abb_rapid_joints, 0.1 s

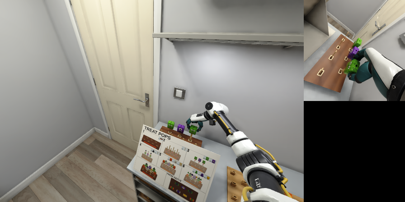R joints 21 54 73 78 -76 -50, 464 -527 167, 0 0 -100, 81 58 0, 42, tips 15 18 124, 24 74 125, 6 75 126, -10 43 56, -22 41 51. Torso joints 456. Base. Head -23 33. Camera 73 -42 759, 77 -33 -55, -40 -92 0
MoveAbsJ [20.9,53.9,73.4,78.2,-76.2,-50.1], vmax, fine, tool0;
g_MoveTo 41.6;
Set_thumb [15.0,17.8,124.2];
Set_index [23.8,74.2,125.5];
Set_middle [5.9,74.5,125.5];
Set_ring [-10.0,43.3,55.8];
Set_little [-21.7,41.5,51.3];
Set_torso [455.8];
Set_base [0.0,0.0,0.0];
Set_head [-23.4,32.9];

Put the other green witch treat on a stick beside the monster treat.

MoveAbsJ [20.6,53.5,73.0,78.0,-75.7,-50.6], vmax, fine, tool0;
g_MoveTo 27.0;
Set_thumb [14.8,28.7,122.3];
Set_index [23.5,68.2,124.6];
Set_middle [5.6,69.3,124.3];
Set_ring [-10.3,42.8,55.9];
Set_little [-21.0,40.6,52.2];
